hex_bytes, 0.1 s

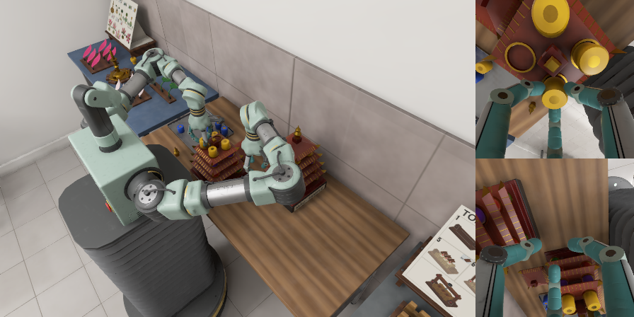R 14 870 767, 0 100 -1, -99 0 10, 41, tips 0 -29 146, 25 14 147, -25 14 147. L -201 909 955, -1 100 0, 36 0 -93, 30, tips 0 22 146, 20 -12 146, -20 -12 146. Base. Camera 1118, -4 73 68, 100 6 0

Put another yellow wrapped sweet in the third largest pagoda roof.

800800800800800800B608008008008008008008008008008027FE816800800800E5B800800800800800800800800800800800800
